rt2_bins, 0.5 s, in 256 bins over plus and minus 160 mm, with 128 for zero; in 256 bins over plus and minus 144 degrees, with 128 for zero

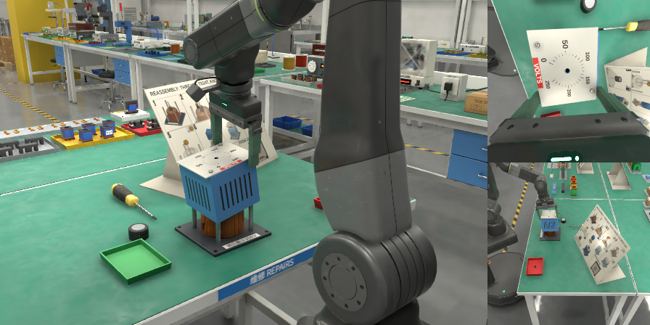R 343 -331 184, 5 -20 -98, 82 -56 16, 108. Base. Camera 86 553 469, 25 -91 -32, -96 -26 1

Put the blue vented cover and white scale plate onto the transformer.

0 123 120 97 132 125 128 23 128 128 128
